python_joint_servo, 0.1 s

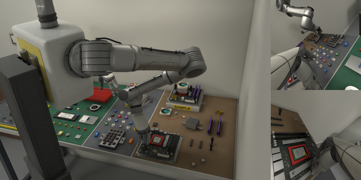R joints 71 32 -121 129 76 -81 -126, 306 -194 36, -1 -1 -100, -45 -89 2, 6, tips 17 34 123, 18 67 124, 7 46 80, -11 43 71. L joints 27 72 -65 139 58 -42 -11, 378 193 133, 0 0 -100, -14 99 0, 104, tips 9 10 133, 25 -112 135, 7 -113 135, -11 -113 131. Torso joints 907. Base. Camera -307 -903 880, 54 67 -51, 75 -66 -7
right.servo_j([1.247, 0.554, -2.120, 2.247, 1.322, -1.422, -2.205])
right.gripper.move(0.006)
right.move_thumb(0.017, 0.034, 0.123)
right.move_index(0.018, 0.067, 0.124)
right.move_middle(0.007, 0.046, 0.080)
right.move_ring(-0.011, 0.043, 0.071)
left.servo_j([0.470, 1.255, -1.130, 2.435, 1.004, -0.730, -0.196])
left.gripper.move(0.104)
left.move_thumb(0.009, 0.010, 0.133)
left.move_index(0.025, -0.112, 0.135)
left.move_middle(0.007, -0.113, 0.135)
left.move_ring(-0.011, -0.113, 0.131)
torso.move(0.907)
base.move(0.000, 0.000, 0.000)

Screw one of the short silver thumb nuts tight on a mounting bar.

right.servo_j([1.291, 0.438, -2.287, 2.320, 1.085, -1.530, -2.353])
right.gripper.move(0.003)
right.move_thumb(0.017, 0.035, 0.123)
right.move_index(0.019, 0.060, 0.124)
right.move_middle(0.007, 0.047, 0.080)
